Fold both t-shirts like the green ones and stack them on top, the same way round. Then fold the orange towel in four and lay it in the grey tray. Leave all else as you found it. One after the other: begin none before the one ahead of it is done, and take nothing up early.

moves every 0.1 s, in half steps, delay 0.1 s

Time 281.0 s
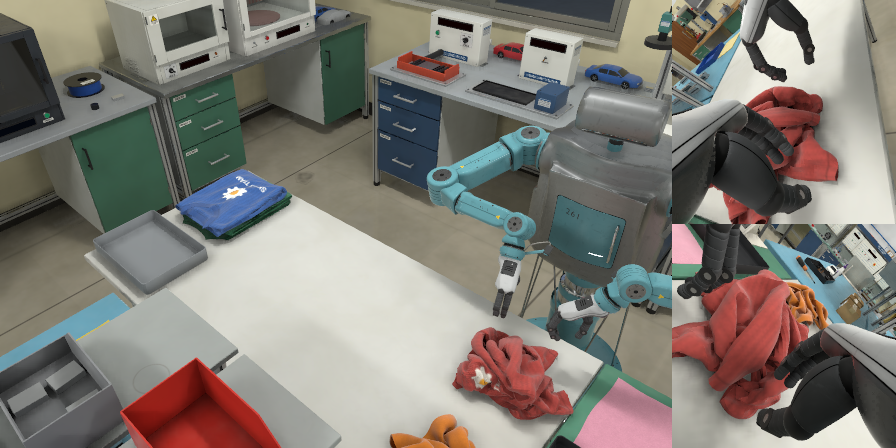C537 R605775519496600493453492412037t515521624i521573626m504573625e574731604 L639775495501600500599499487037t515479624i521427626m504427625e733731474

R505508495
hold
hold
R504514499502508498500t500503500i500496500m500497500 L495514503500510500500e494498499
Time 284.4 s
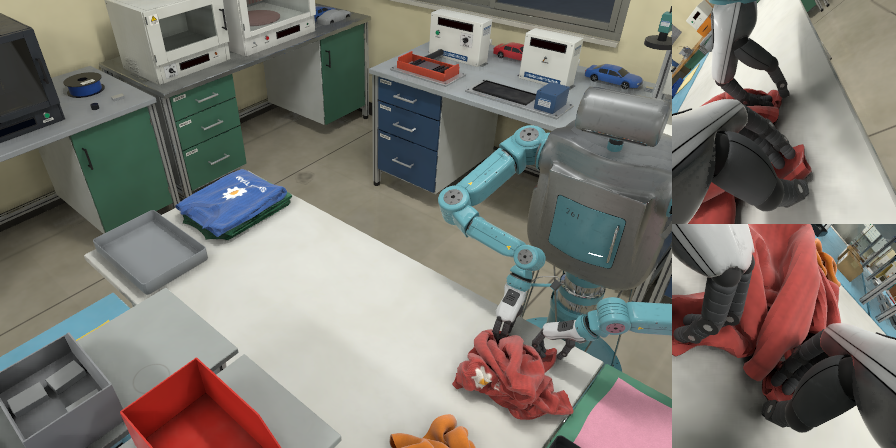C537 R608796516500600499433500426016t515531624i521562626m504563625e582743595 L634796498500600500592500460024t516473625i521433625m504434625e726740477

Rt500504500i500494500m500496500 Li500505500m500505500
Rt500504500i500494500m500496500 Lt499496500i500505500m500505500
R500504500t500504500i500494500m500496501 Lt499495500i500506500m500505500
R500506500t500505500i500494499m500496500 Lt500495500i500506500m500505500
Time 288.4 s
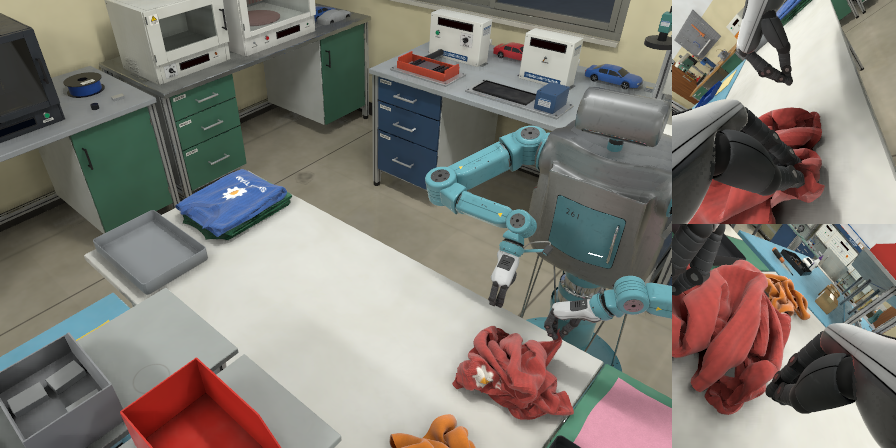C537 R602773525492599487444485419000t513549623i522547624m505550624e573732608 L634775498487599503595514472000t516463626i522449626m506450626e733734475

R471434532491486505500t500501498i498499500m499500500e477460565 L498438502502488512500
R466434533491486505500t500497500i499502501m500502501e480458572 L496436501502488512500
R466436533489486504500t500497500i500501500e486464575 L496436501502488512500
R464436535489486504500t500497500i501501500m500502501 L494436501500488512500e505478495
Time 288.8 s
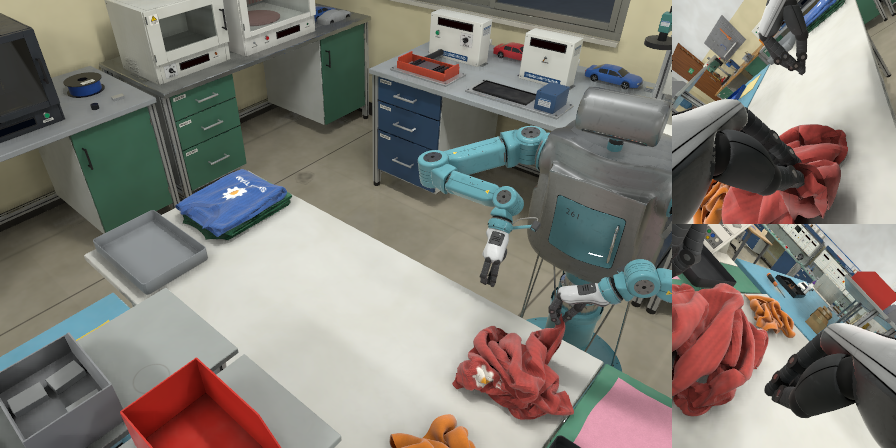C537 R596758531490597479453476415000t513548622i523549625m503550625e568724622 L633762498478597503596522481000t516463626i522449626m506450626e736731474

R460436534489486504500t500498500 L492436499500488512500e503476496
R458436534489486504500m499501501 L492436499502488512500
R458440536489486504500m499501501 L492438501502488512500
R456444535489486504500i501504502 L490440498500488512500
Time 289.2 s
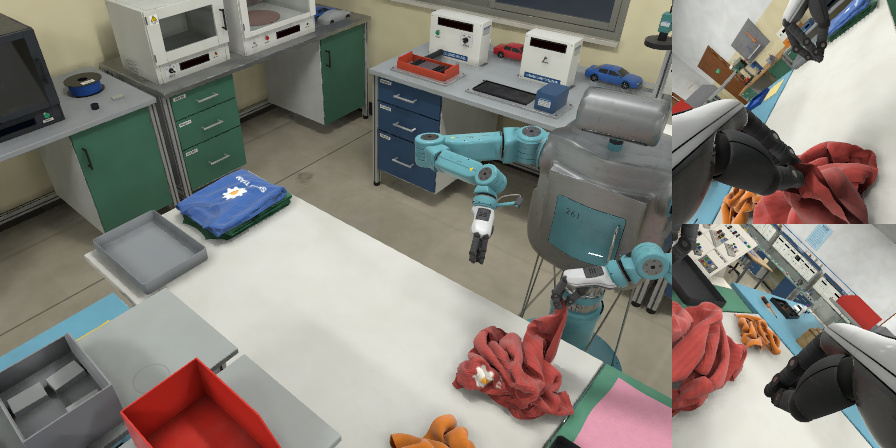C537 R587744538489595470463468413000t512545622i523546624m503552625e567718639 L631748498469595501594531490000t515462626i522449626m506450626e736726473

R454446535489486502500 L488442498500488512500
R454448533489488502500 L488442500502488512500
R456450534491488505500t500499500 L490446500502490511500
R456454532491488505500 L488448498500490510500
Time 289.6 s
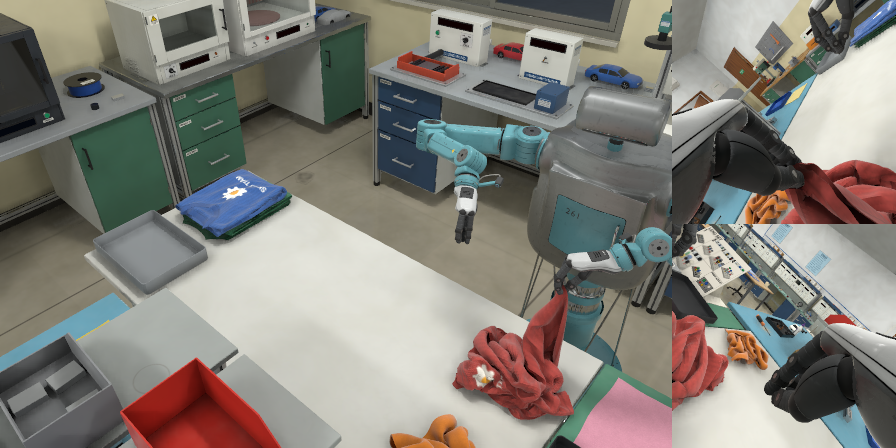C537 R578733545490592461473460412000t512545622i524549625m502552626e571714655 L629735498460592499592540498000t515462626i522449626m506450626e735723473

R457458530491488503500 L488452498500490510500
R459462528493490503500t500500499m501499500 L488456498500492510500
R463466527493492503500t500501500 L490460498501492508500
R468470525493492503500i500499500 L492464499499492506500
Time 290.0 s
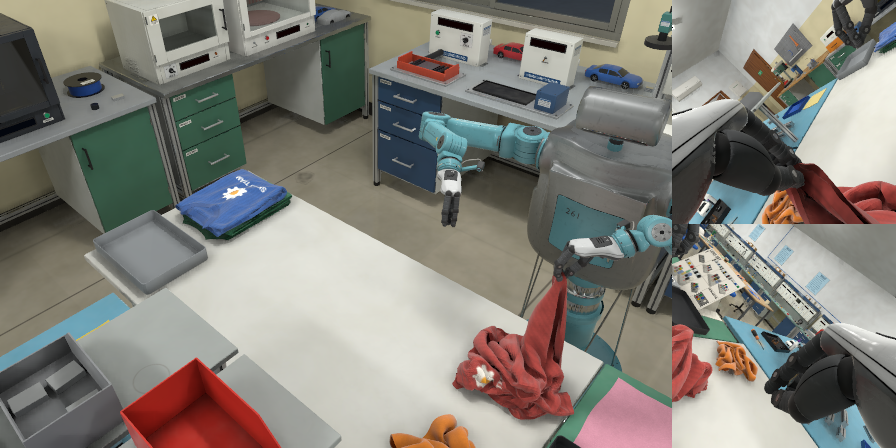C537 R569723552491589455482454413000t512545622i524550626m502552626e575712664 L626724498454589497589546505000t515462626i522449626m506450626e731721472

R470476522494492501500m500499499 L492470501499494506500
R482488511m500499499 L496482499
R493496503i499499500 L498494498
hold
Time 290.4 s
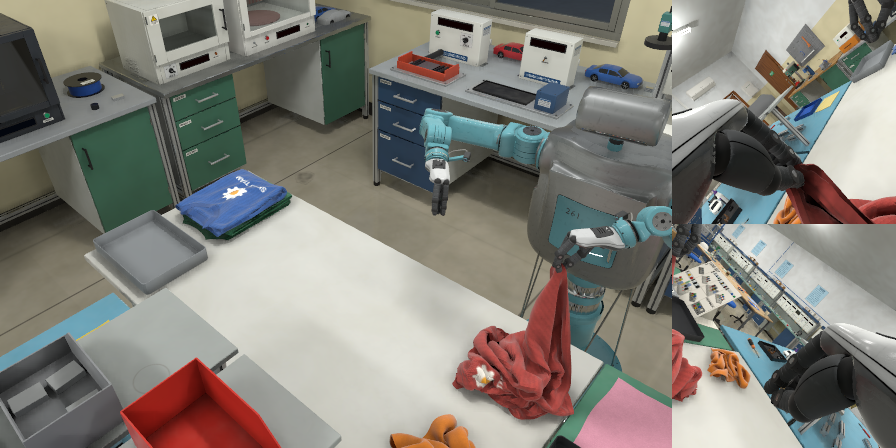C537 R563718556493587451486450414000t512545622i524550626m503552626e577712668 L624718497451587494586550508000t515462626i522449626m506450626e729719472

hold
hold
R500500500500500502500
Ri500499499m501498499
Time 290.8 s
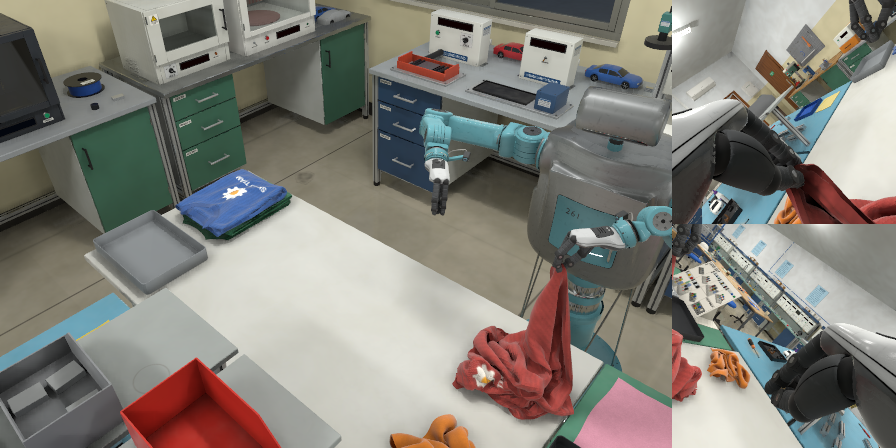C537 R563718556493587451486450414000t512545622i523550626m503552626e577712668 L624718497451587494586550508000t515462626i522449626m506450626e729719472

hold
hold
Ri499499500
hold
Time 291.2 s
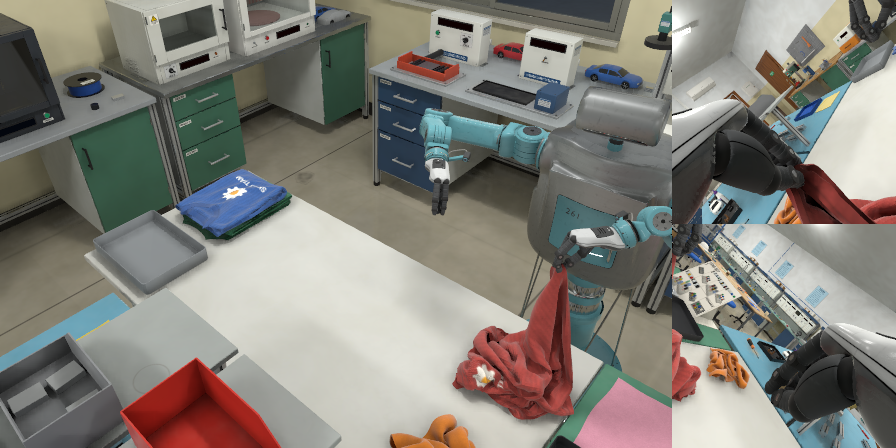C537 R563718556492587451487450414000t512545622i523550625m503552626e577712668 L624718497451587494586550508000t515462626i522449626m506450626e729719472

Ri499498500
hold
hold
hold
hold
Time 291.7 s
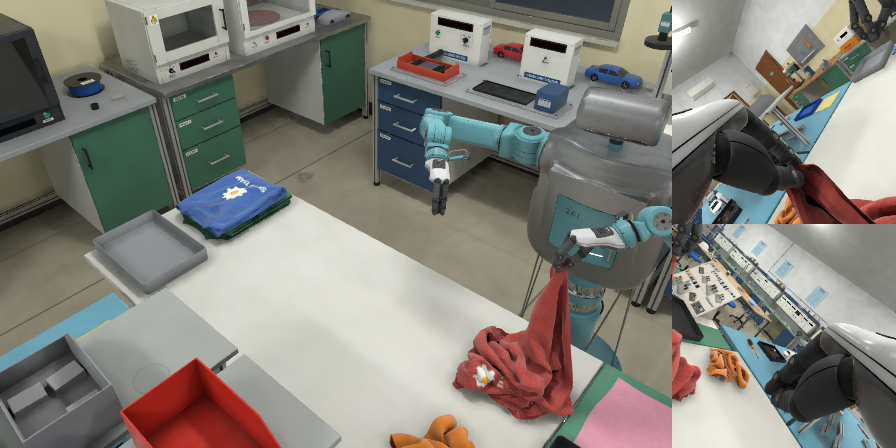C537 R563718556492587451487450414000t512545622i523550626m503552626e577712668 L624718497451587494586550508000t515462626i522449626m506450626e729719472

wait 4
R515518492504502499500
R529536484507506497500t499496501i500502501m500503500
R540550478509508497500t499483502i500514502m500514501
R547556475511510496500t499474501i502523501m499520501
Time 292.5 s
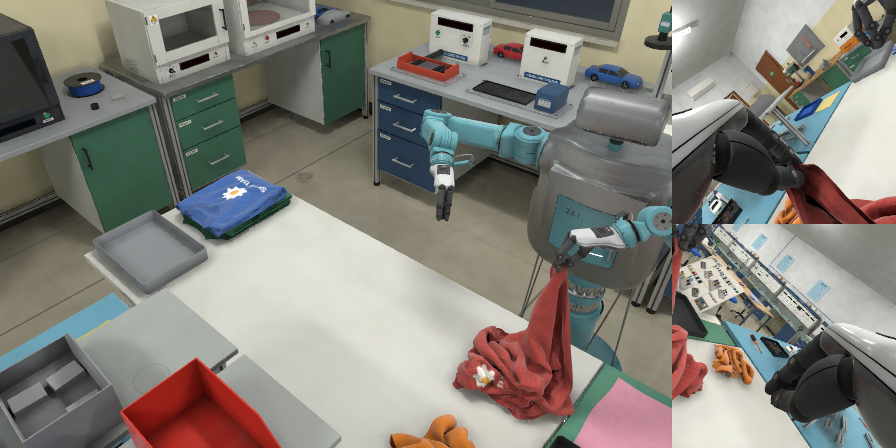C537 R567723554492588454484453413000t512543622i523550626m503553626e576712667 L624718497451587494586550508000t515462626i522449626m506450626e729719472

R551564472513510496500t501475501i501523501m500519500
R553568470515510496500t501485500i499518499m501514499
R558572469515512494500t502493500i498509498m501507499e477512440
R562574465515512494500 Le504494499
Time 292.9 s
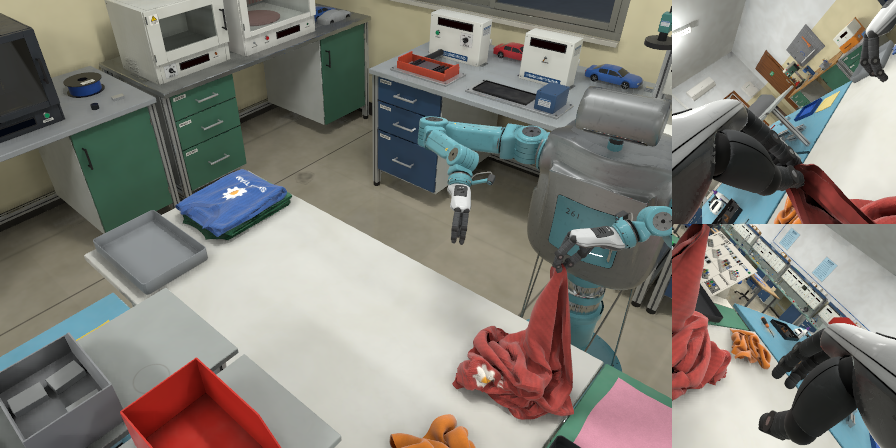C537 R578737548491593464476462411042t512518624i523575627m503575626e572715659 L624718497451587494586550508000t515462626i522449626m506450626e729719472

R562574465515512496500t502499500
R560576467515512496500
R560574467515512496500
R558570469515512496500
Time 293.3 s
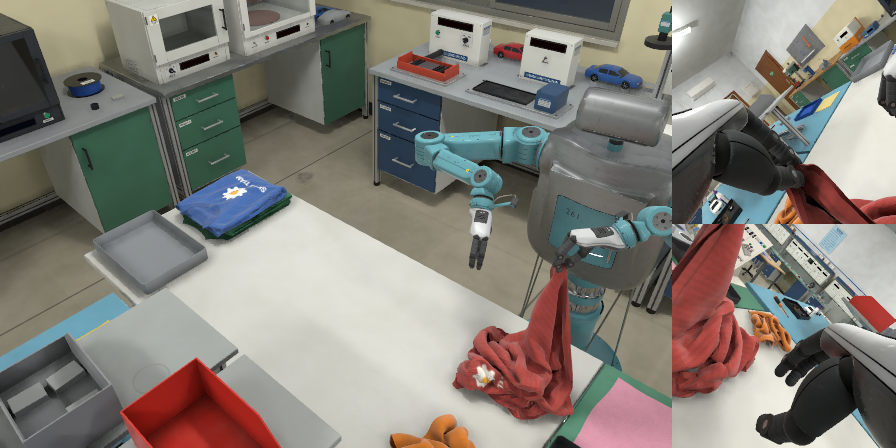C537 R591753541492596475466473410045t514516624i522576626m504577626e568720643 L624718497451587494586550508000t515462626i522449626m506450626e729718472

R553566470513510496500t501501501i499500500
R547560473511510496500e508530424
R540552478511508496500
R533542481509506497500
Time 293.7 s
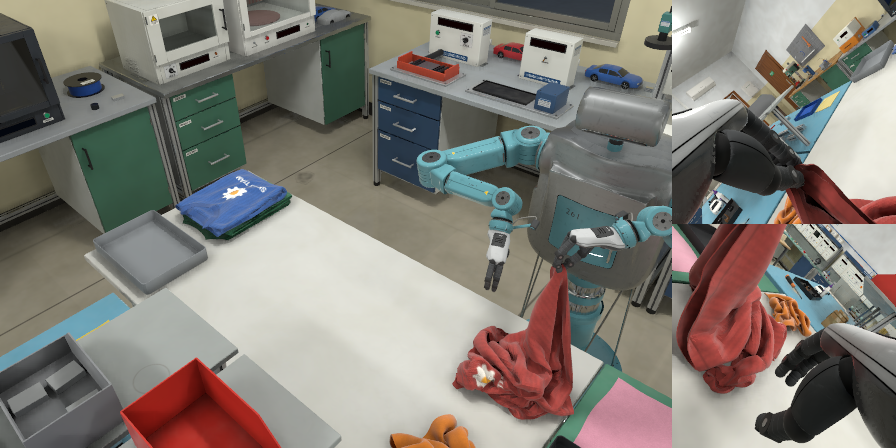C537 R602767536493599484459483411044t515517625i521576626m504577626e568728624 L624718497451587494586550508000t515462626i522449626m506450626e729718472

R522524489
R507508497
R500500502500500500500
hold
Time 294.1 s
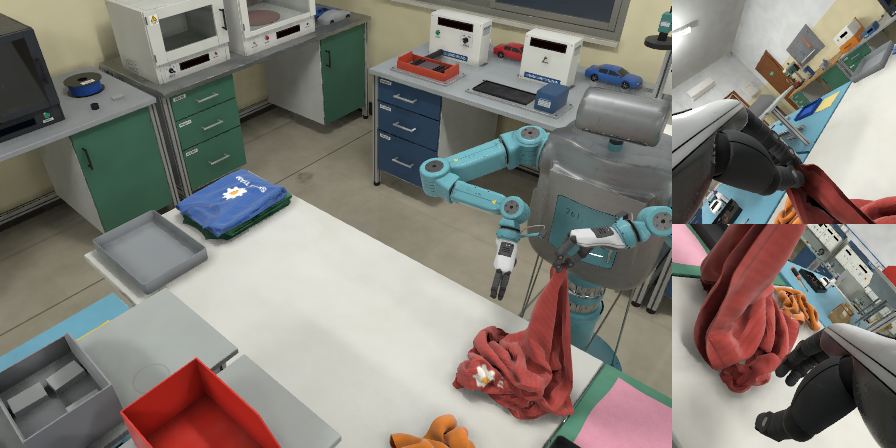C537 R606771534493599487457486411044t515517625i521576626m504577626e570731617 L624718497451587494586550508000t515462626i522449626m506450626e729718472

hold
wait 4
L502488502502498502500
L502476502501498506500
L502468502499498508500
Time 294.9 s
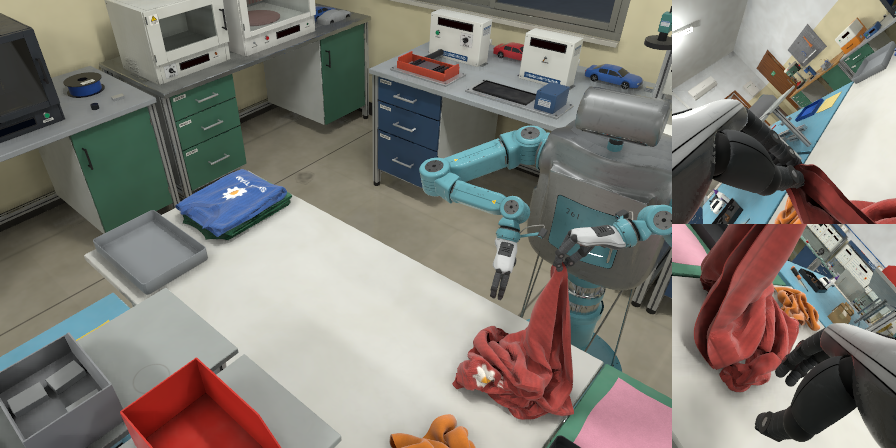C537 R606771534494599487457486411044t515517625i521576626m504577626e570731617 L625716497450586495586551509000t515462626i522449626m506450626e729718472

L502464502499496508500
L502458502499496508500
L502454502498496510500
L502454502498496510500
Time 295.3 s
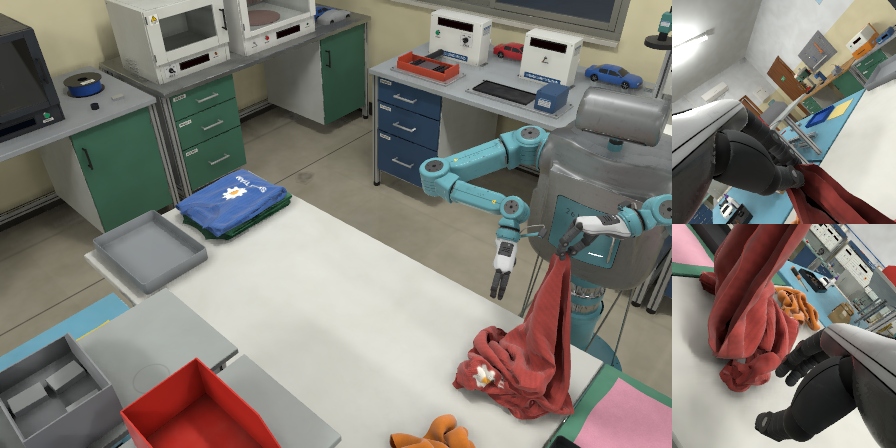C537 R606771534493599487457486411044t515517625i521576626m504577626e570731617 L625708498445583492582556511000t515462626i522449626m506450626e729716472

L501454504498496510500
L499452504498496510500
L500454502498496510500
L502458502500496510500
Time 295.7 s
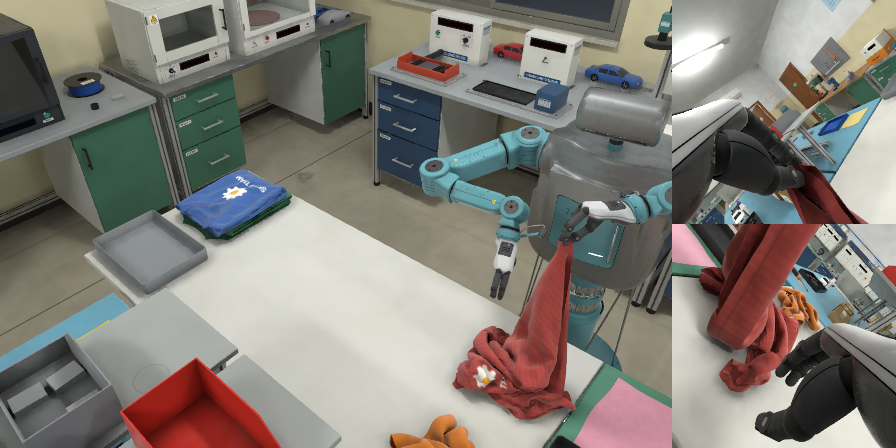C537 R606771534493599487457486411044t515517625i521576626m504577626e570731617 L625698498439579490578562512000t515462626i522449626m506450626e727713472

L502462502501496508500
L502466502499496506500
L502472502499498506500
L500484502499498504500
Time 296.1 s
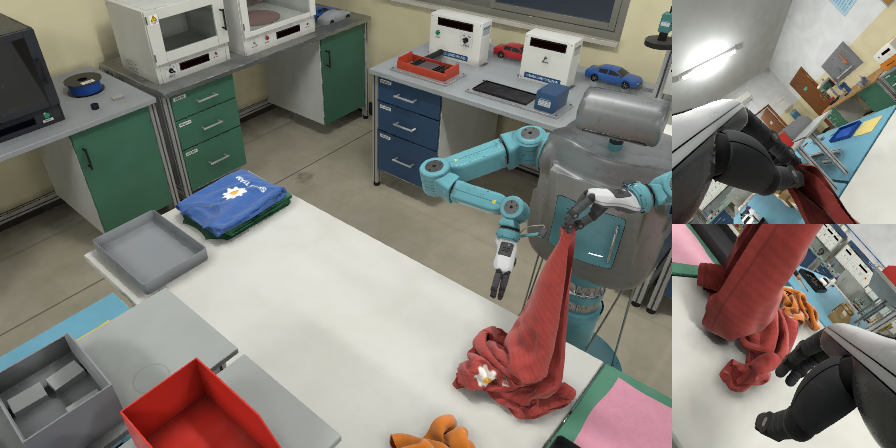C537 R606771534493599487457486411044t515517625i521576626m504577626e570731617 L625690499435575488574566514000t515462626i522449626m506450626e725710472

L500494500
hold
hold
hold
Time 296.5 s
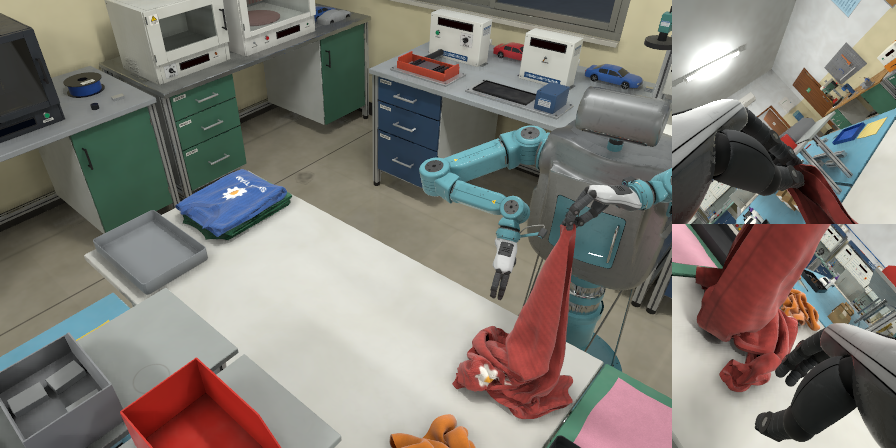C537 R606771534494599487457486411044t515517625i521576626m504577626e570731617 L625689499434574487573567515000t515462626i522449626m506450626e725709472

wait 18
L502488502500500502500
L501476504499500506500
L501468506499498508500e498482502
L501464508497498508500
